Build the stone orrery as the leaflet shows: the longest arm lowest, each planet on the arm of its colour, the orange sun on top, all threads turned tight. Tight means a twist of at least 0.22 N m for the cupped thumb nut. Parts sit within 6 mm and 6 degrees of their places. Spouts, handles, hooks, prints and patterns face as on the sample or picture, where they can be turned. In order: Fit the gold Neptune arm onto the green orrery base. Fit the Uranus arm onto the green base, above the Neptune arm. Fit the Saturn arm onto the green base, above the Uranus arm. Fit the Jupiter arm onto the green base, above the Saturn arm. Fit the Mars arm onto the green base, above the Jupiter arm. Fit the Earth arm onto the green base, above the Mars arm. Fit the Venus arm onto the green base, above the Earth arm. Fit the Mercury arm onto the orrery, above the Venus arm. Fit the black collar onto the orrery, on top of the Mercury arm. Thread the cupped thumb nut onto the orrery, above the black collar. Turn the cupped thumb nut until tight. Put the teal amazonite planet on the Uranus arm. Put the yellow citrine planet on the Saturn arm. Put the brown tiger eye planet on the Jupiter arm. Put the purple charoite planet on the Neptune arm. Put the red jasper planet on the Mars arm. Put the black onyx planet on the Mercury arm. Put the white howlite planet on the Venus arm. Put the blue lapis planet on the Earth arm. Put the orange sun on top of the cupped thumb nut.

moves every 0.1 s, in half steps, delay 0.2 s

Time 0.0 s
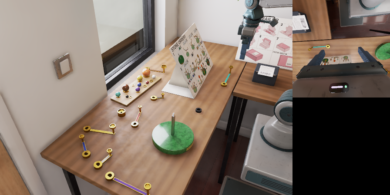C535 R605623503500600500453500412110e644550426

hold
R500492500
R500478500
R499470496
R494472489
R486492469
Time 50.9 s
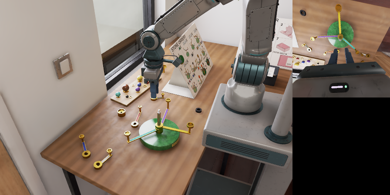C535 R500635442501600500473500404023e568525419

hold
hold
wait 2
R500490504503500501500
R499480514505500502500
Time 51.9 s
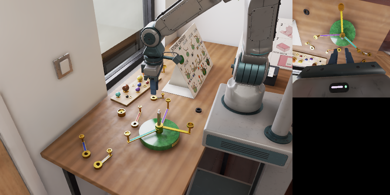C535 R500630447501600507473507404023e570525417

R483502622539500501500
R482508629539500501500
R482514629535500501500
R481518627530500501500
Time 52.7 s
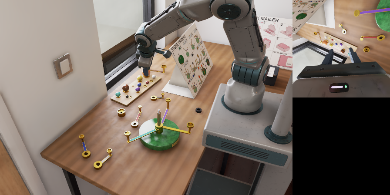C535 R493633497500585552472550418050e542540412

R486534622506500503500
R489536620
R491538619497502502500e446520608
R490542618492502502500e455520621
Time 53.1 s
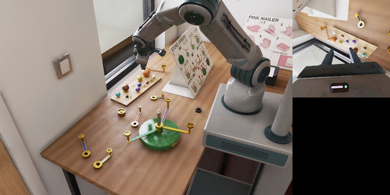C535 R489640523500581558472556422050e527545429

R492544617486502503500e469518634
R496544617481504503500e481520643
R499546613477504504500
R499550610472504504500
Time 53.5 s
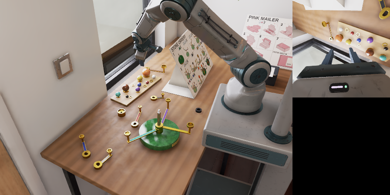C535 R488650548501586552470550419050e519550456

R504552610468504504500
R506552606465506503500
R509552598463508504500
R510550588462508505500
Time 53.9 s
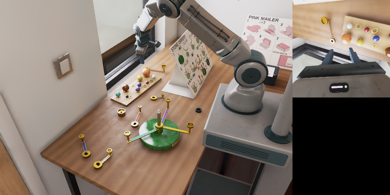C535 R488661571501594533466531411050e520561489

R510542572466506505500
R509536554472506504500
R505526534480504502500
R503518519489502501500
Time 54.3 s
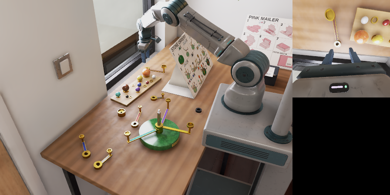C535 R490671589500600507461507408050e527581514

R502510508
hold
R500500500500500500500
hold
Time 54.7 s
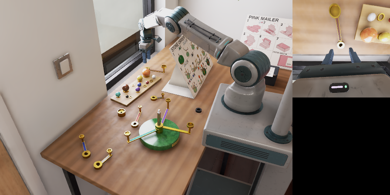C535 R491674592500600500459500409050e529587518

hold
R499496498500506500500
R495492498500514500500
R491492500500528500500
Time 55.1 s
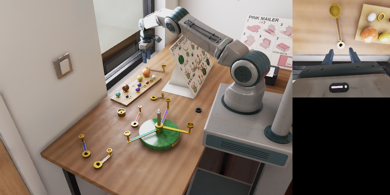C535 R491674592500600500459500409050e529587518

R490496503500542500500
R497500506500548500500
R506504506500546500500
R509506500500534500500
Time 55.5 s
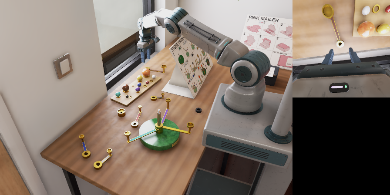C535 R489673593500600500438500421050e528589518

R507506496500520500500
R503504498500510500500
R502500499
hold
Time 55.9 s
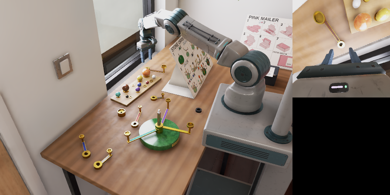C535 R491674593500600500423500437050e528588518

hold
R500510500
R498524501
R497542499e492528502
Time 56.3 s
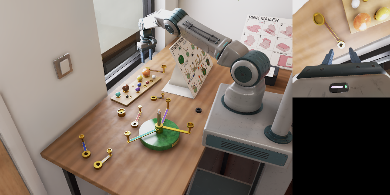C535 R491674593500600500422500437050e528589518

R499556498e493534504
R500556500e495536503
R501546502e497532504
R500530500e499520503
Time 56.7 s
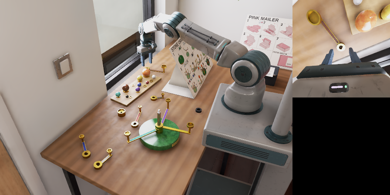C535 R490684593500600500422500437050e527595519

R500516500
R500508500
hold
hold
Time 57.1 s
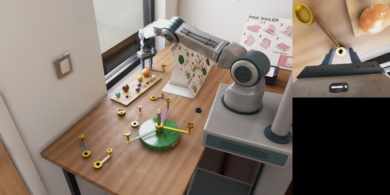C535 R490690593500600500422500437050e527599519

R500498500500500500460
R502498499500500500460
R500500500500500500461
R500500500
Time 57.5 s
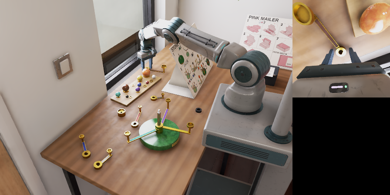C535 R490690593500600500422500437033e527598519

hold
hold
hold
R500486500
R498470497
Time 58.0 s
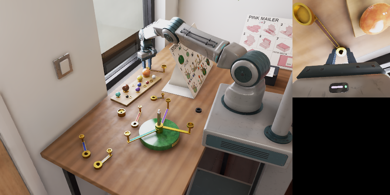C535 R491690593500600500422500437033e527599519

R497446486506498499500
R495428471512496498500
R495414446521492497500
R494414423528486496500
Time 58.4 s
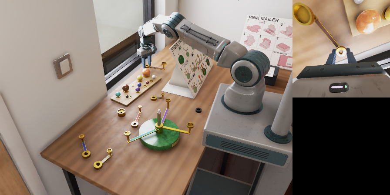C535 R490680590500600504423503436033e524587514

R492418408528474493500
R493426401528464489500
R497432396526456485500
R498436394524452482500
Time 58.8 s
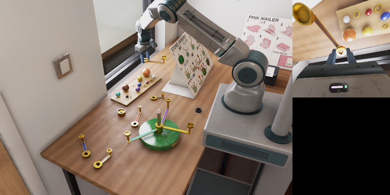C535 R488662572501597525436520426033e520561488

R500440393522448478500e513436374
R500446393520446475500
R502450389517444472500
R504452388513442470500
